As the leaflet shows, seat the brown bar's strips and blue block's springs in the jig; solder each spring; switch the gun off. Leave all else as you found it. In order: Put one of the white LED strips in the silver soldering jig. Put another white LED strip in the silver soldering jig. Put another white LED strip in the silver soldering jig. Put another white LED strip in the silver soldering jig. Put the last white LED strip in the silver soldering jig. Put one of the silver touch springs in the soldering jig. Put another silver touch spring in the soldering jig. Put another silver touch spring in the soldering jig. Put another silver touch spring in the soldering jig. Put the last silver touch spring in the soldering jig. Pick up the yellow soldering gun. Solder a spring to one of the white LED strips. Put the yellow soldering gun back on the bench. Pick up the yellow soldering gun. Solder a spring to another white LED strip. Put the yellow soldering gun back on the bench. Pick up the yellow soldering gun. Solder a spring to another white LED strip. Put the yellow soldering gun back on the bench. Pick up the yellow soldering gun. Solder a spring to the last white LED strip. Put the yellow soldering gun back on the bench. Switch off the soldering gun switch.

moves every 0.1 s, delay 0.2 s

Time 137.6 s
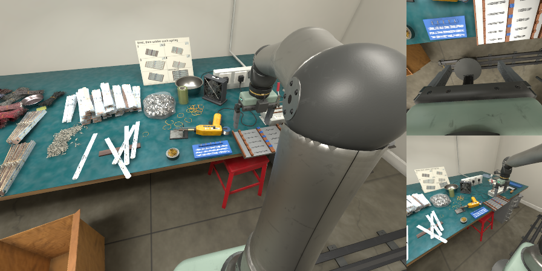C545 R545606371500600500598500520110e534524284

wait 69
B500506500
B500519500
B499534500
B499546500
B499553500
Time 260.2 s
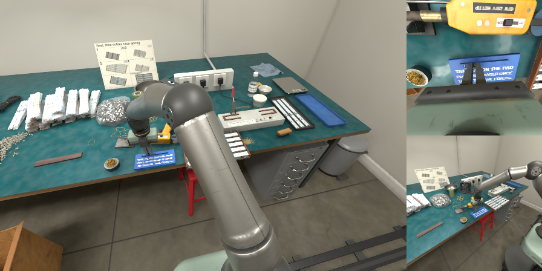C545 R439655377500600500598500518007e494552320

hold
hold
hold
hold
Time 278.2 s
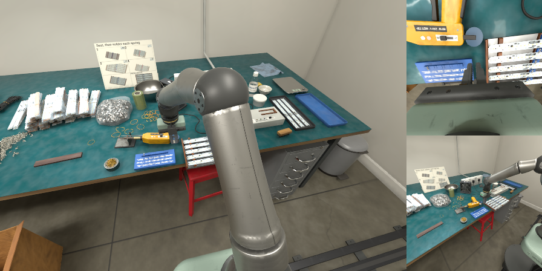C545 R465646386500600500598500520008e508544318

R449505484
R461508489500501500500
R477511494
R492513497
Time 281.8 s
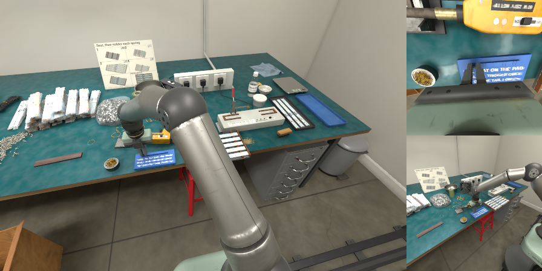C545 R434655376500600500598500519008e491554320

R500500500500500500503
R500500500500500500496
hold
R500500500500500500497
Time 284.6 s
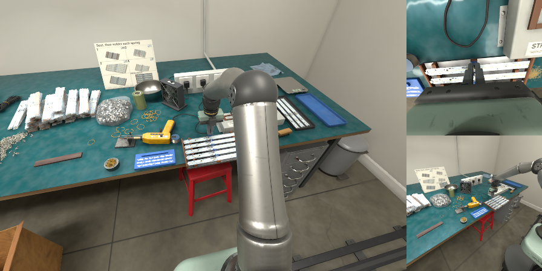C545 R510652407500600500598500521004e527549329

hold
hold
hold
R499499501
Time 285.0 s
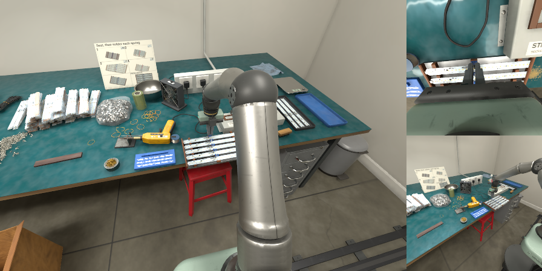C545 R510652407500600500598500521004e527549329

hold
hold
hold
hold
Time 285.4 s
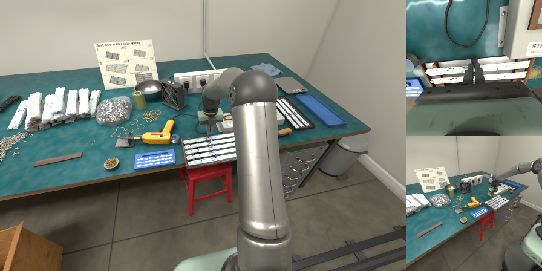C545 R509651407500600500598500521004e527549329

hold
hold
hold
R500504500
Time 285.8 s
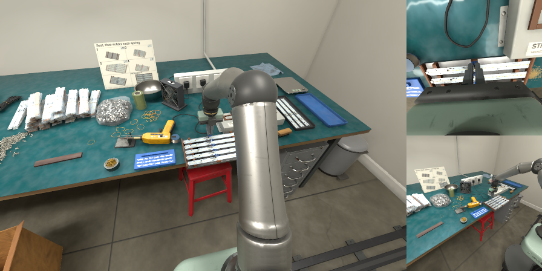C545 R509651407500600500598500521004e527549329

R501508500500499500500
R501508500
R500505500500500500500
hold
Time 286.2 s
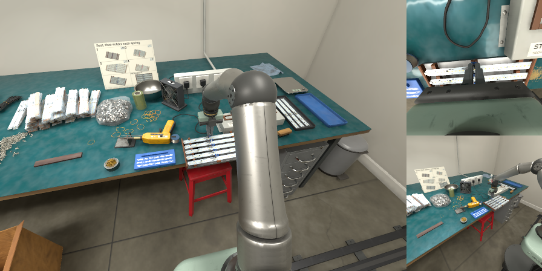C545 R510653407500600500598500522004e527550330

R500501500
hold
hold
hold
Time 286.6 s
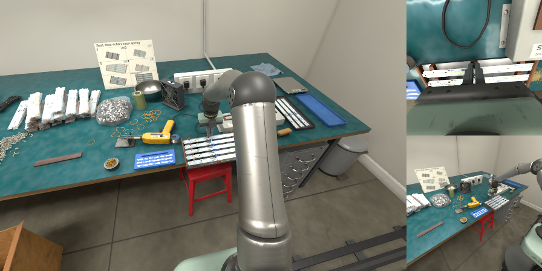C545 R510655407500600500598500522004e527551330

hold
R500500500500500500510
R500500500500500500504
hold
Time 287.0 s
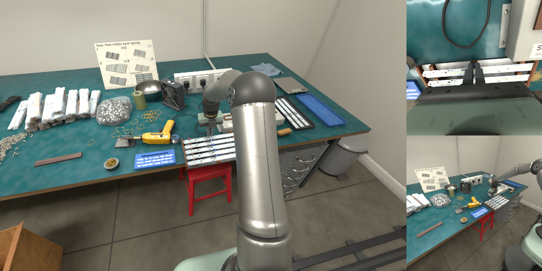C545 R510655407500600500598500522004e527551330

hold
hold
hold
hold
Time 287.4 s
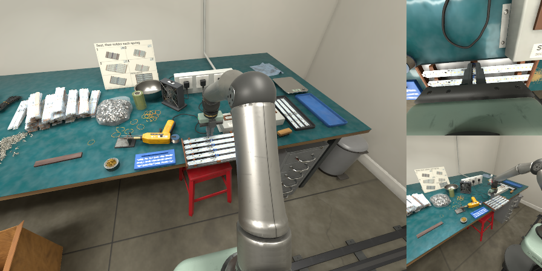C545 R510655407500600500598500522007e527551330

hold
hold
hold
hold
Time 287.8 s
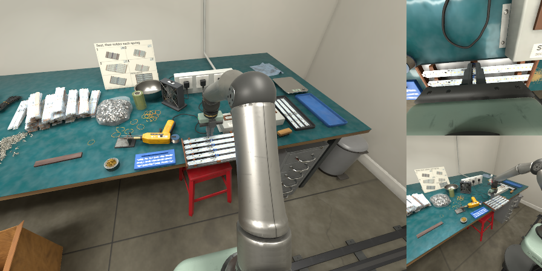C545 R510655407500600500598500522007e527551330

R500499500
R500494500
R500486499500500500540
R501474495500500500540
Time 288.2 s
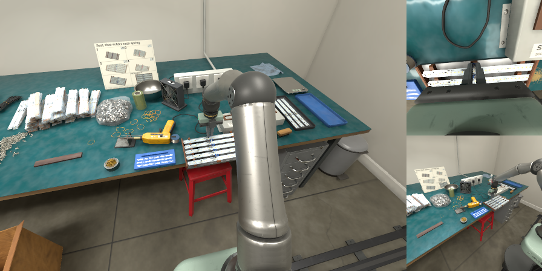C545 R510654407500600500598500522007e527551330

R502466492500500500540
R502469492500500500533
R501478494
R501489496
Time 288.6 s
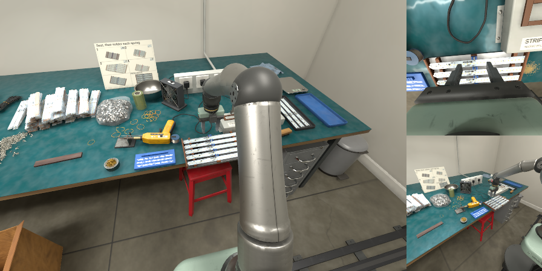C545 R510644405500600500598500522058e528546325

R500497499
hold
R500500500
hold
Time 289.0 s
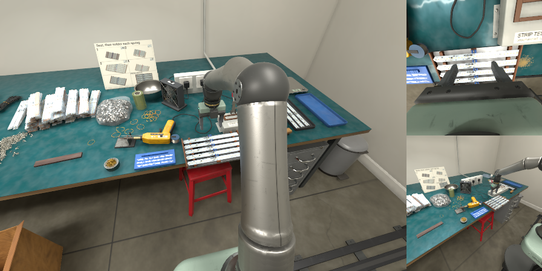C545 R510638403500600500598500522080e528543322

R500500500
hold
hold
hold
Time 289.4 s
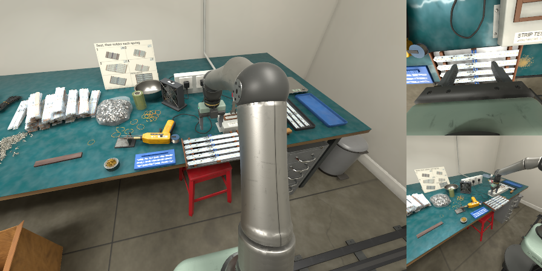C545 R510638403500600500598500522080e528543322

hold
hold
hold
hold
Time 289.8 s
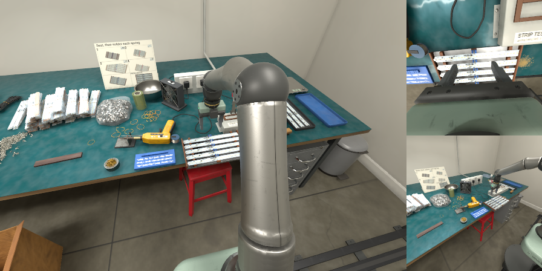C545 R510638403500600500598500522080e528543322

hold
hold
hold
hold
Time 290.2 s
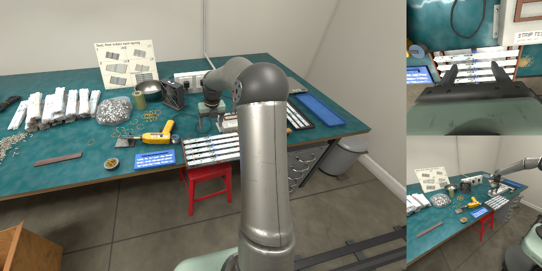C545 R510638403500600500598500522080e528543322

hold
hold
hold
hold
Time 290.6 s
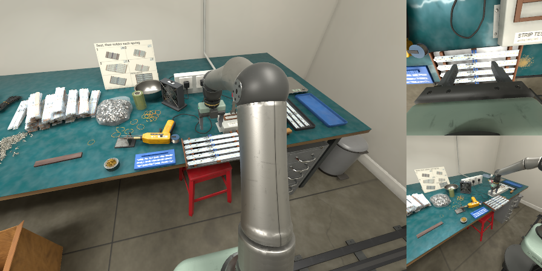C545 R510638403500600500598500522080e528543322

hold
hold
hold
hold
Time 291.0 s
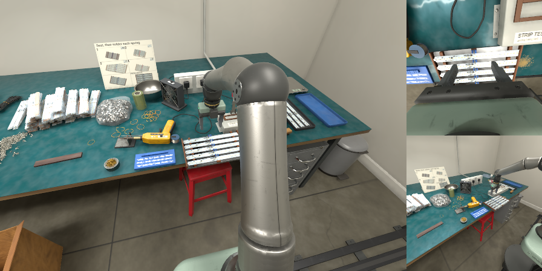C545 R510638403500600500598500522080e528543322

hold
hold
hold
hold
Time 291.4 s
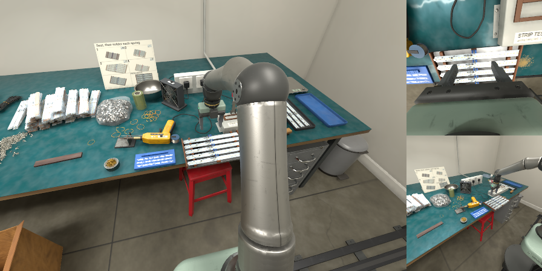C545 R510638403500600500598500522080e528543322

hold
hold
hold
hold
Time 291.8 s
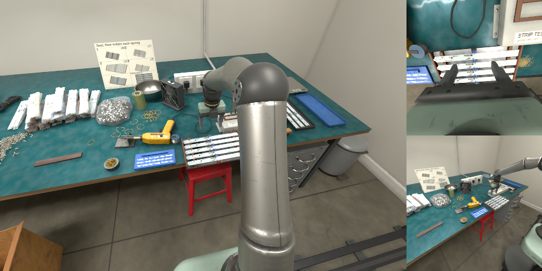C545 R510638403500600500598500522080e528543322

hold
hold
hold
hold
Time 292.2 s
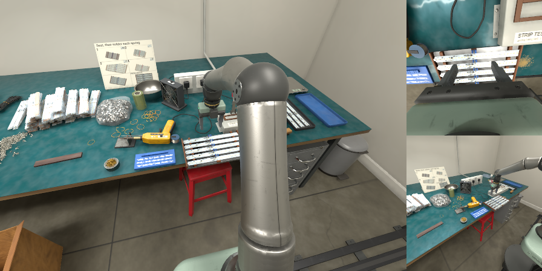C545 R510638403500600500598500522080e528543322

hold
hold
hold
hold
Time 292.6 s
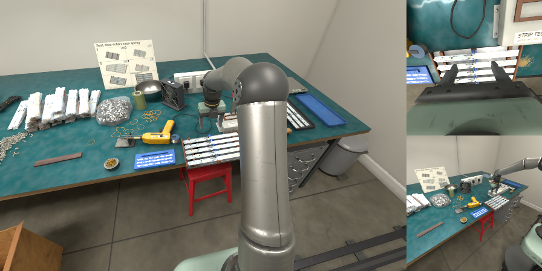C545 R510638403500600500598500522080e528543322

hold
hold
hold
hold
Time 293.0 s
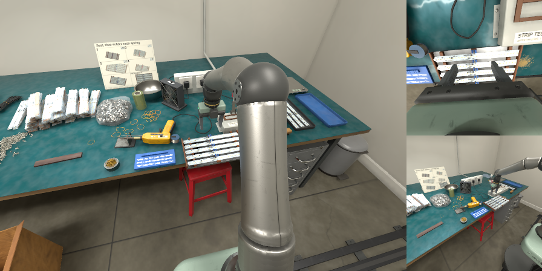C545 R510638403500600500598500522080e528543322

hold
hold
hold
hold
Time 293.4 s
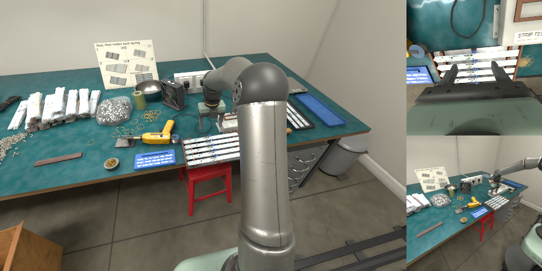C545 R510638403500600500598500522080e528543322

hold
hold
hold
R497501501e503502502
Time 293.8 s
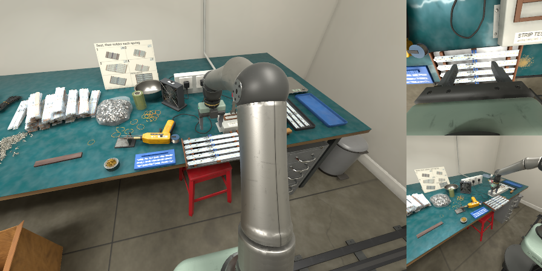C545 R510638403500600500598500522080e528543322

R486502504499501500500e501506507
R470505508499502499500e496512514
R453508511499503499500e491519520
R440509512499505500500e488526525
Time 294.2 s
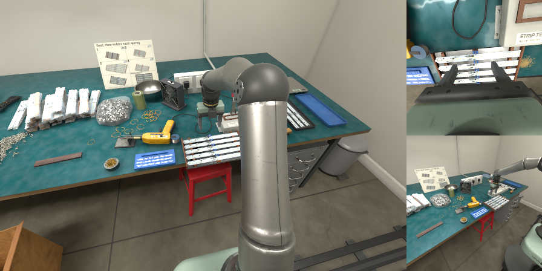C545 R508638404500600500598500521080e528544324

R432508512500508501500e487531527
R431506511501511503500e486533526
R435504510501513504500e485535524
R445502508500515504500e486534521
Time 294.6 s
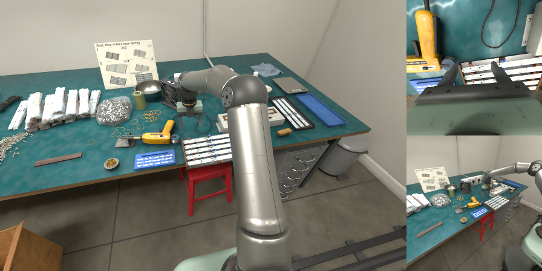C545 R483642409500600498599500513080e523555334

R457502507500515504500e489530517
R470502505500513504500e492523513
R482501503499509503500e495514507
R492500501e498507503
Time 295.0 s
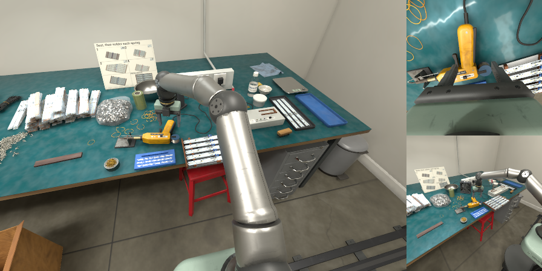C545 R458643413495600499599505491080e517570344

R498500501e500501500
Re501499499
R500500500
hold
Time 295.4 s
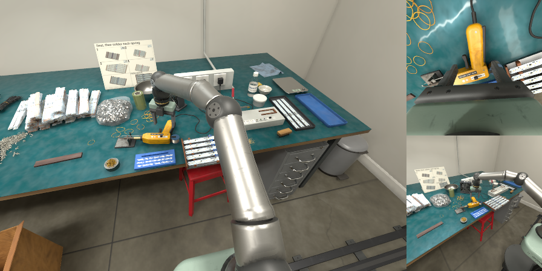C545 R453643414492600499598508483080e515575346

hold
hold
hold
hold
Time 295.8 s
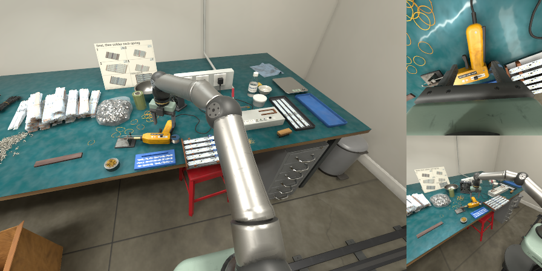C545 R453643414492600499598508483080e515574346

R499507500
R498514500
R498520500
R498522499
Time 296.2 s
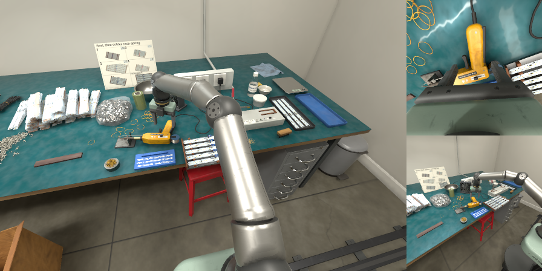C545 R453645414492600499598508483080e515575346

R498521499
R498517500
R499513500
R499510500
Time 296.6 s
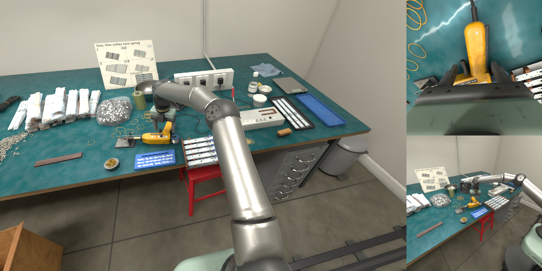C545 R452654414492600499598508483080e515578347

R500505500
R501501500500501500483
R503499499
R503500499
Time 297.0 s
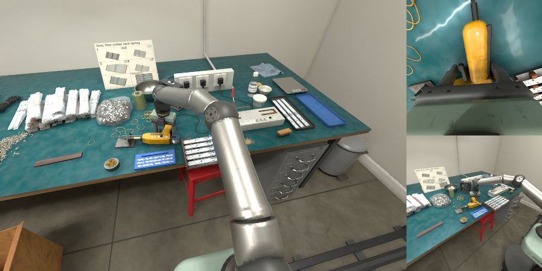C545 R452658414492600499598508483080e514580348

hold
hold
R501500500500500500490
R501500500500500500490
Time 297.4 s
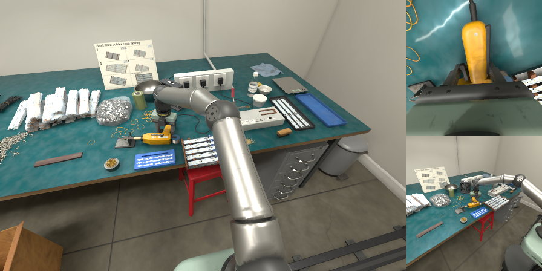C545 R453658414492600499598508483064e515579348

R500500500500500500490
R500500500500500500490
R500500500500500500490
hold
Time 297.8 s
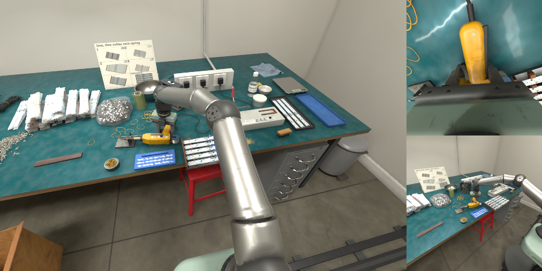C545 R453658414492600499598508483057e515579348

hold
hold
hold
hold
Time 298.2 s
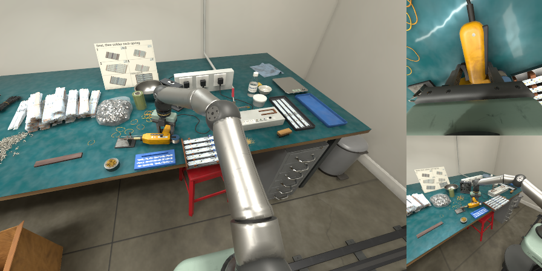C545 R453658414492600499598508483057e515579348

hold
hold
R500499500
R500494500
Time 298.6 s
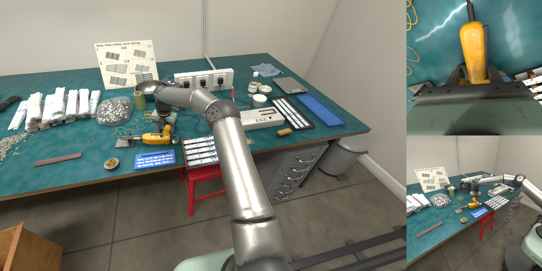C545 R453658414492600499598508483057e515579348

R500488500
R500480500
R500475500e502493497
R500476500
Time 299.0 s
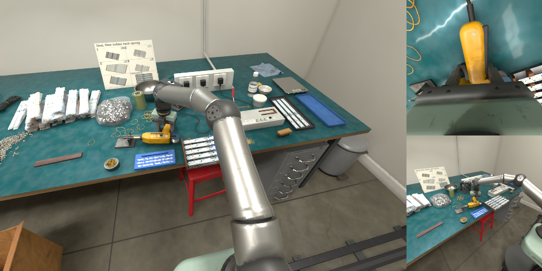C545 R453657413492600499598508483057e515578347

R500481500
R499489500
R500497500
hold
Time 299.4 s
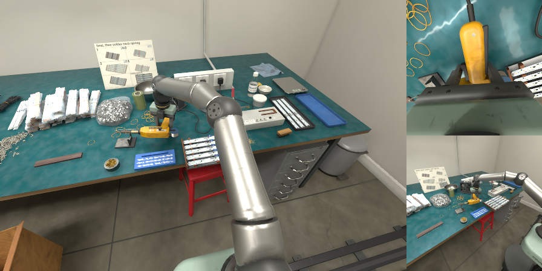C545 R453646414492600499598508483057e516575346

hold
hold
hold
hold
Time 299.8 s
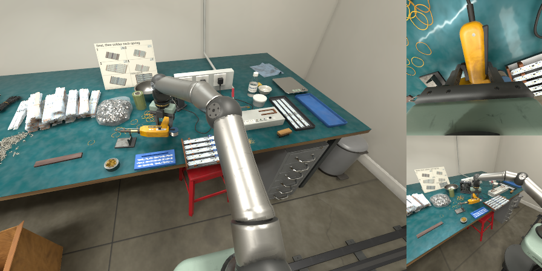C545 R453646414492600499598508483057e516575346

hold
hold
hold
hold
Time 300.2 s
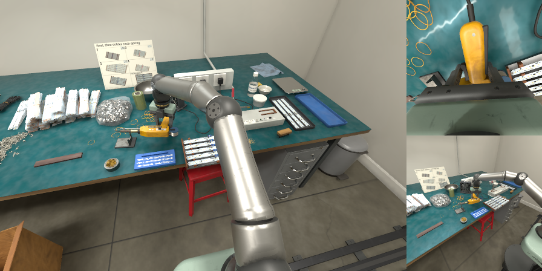C545 R453646414492600499598508483057e516575346

R507493499501499498500
R515486499502498495500
R526477498504496492500
R536471498505495488500
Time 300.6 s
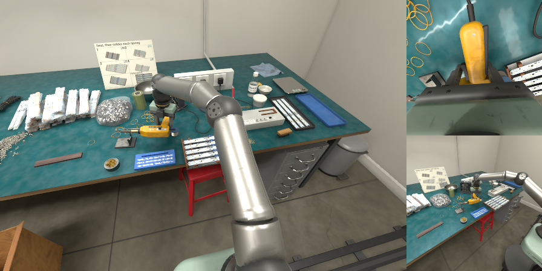C545 R454645413493600499598507483057e516574345

R544463497506494485500
R547460497506494484500e512470480
R549458497506494483500e513472479
R550459496506493482500
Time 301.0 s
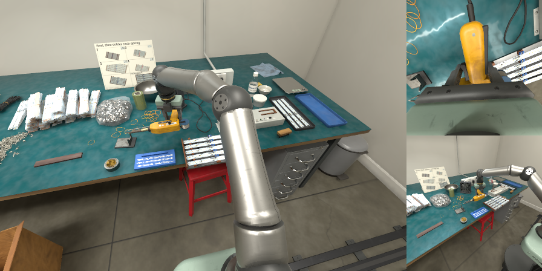C545 R469633412510599507599490491057e520562339

R551459494506493481500
R552461493506493480500
R552465491507493479500
R552468488507492479500
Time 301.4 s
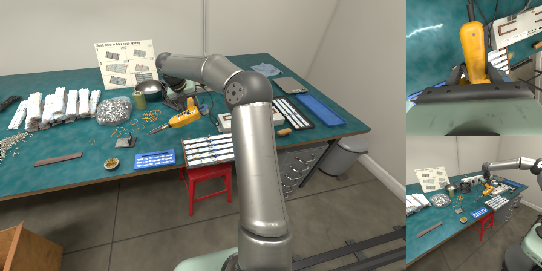C545 R491615411535592519594465499057e525548328

R551472485507492478500e511474464
R549479483507492478500
R548485482507492479500
R546491482506494480500
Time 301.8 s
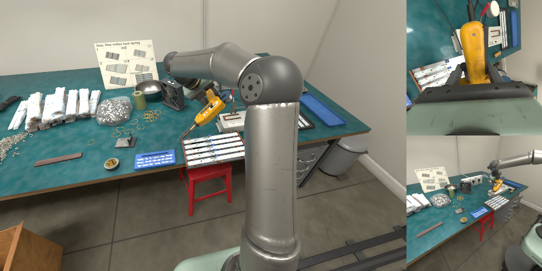C545 R515601405559573534577436504057e529536313

R538505486504497487500
R528517491502498494500
R516518496
R506513498500500499500
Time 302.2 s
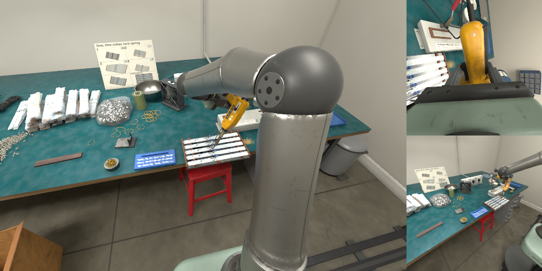C545 R534598398572552546557418504057e532529300

R501507499
R500502499
hold
hold
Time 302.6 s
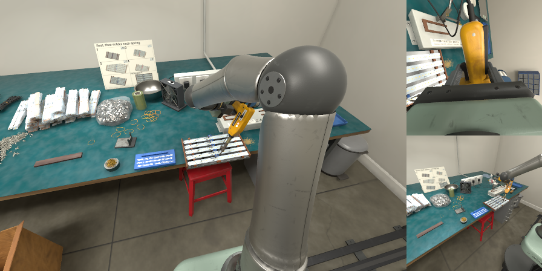C545 R539604397573550547555416504057e532529300

hold
hold
hold
hold
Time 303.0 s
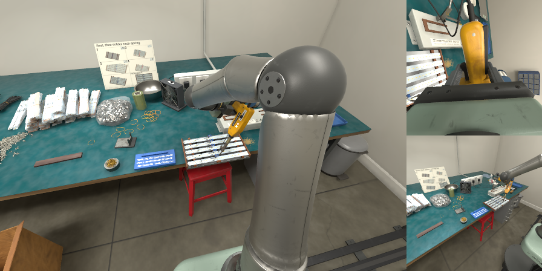C545 R539605397573550547555416504057e532529300

hold
hold
hold
hold
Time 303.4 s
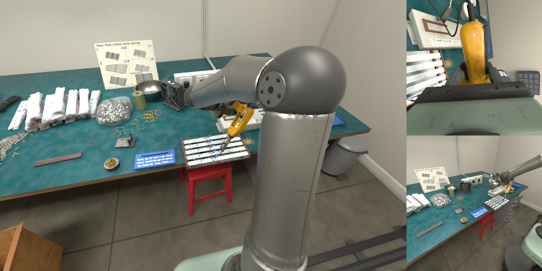C545 R539605397573550547555416504057e532529300

hold
R500503500
R501506500
R501506499
